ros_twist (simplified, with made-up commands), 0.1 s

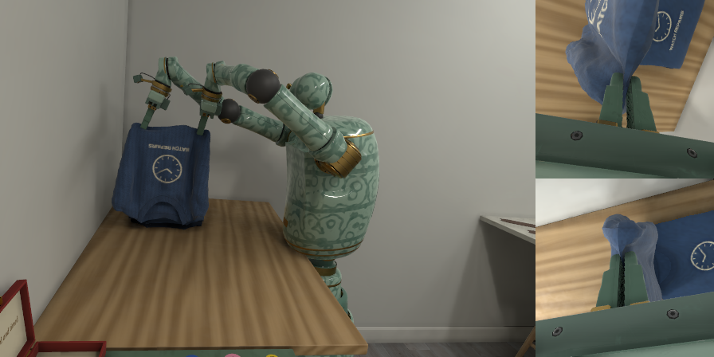R 672 -70 1180, 34 0 -94, -1 -100 0, 3. L 483 -64 1180, 19 -29 -94, -1 -96 30, 7. Base. Camera 532 1398 1319, -20 -96 -19, -98 18 11

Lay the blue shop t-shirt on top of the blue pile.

right_twist: {linear: {x: 0.000, y: 0.000, z: 0.000}, angular: {x: 0.00, y: 0.00, z: 0.00}}
right_gripper: {position: 0.000}
left_twist: {linear: {x: 0.000, y: 0.000, z: 0.000}, angular: {x: 0.00, y: 0.00, z: 0.00}}
left_gripper: {position: 0.004}
cmd_vel: {linear: {x: 0.000, y: 0.000}, angular: {z: 0.00}}
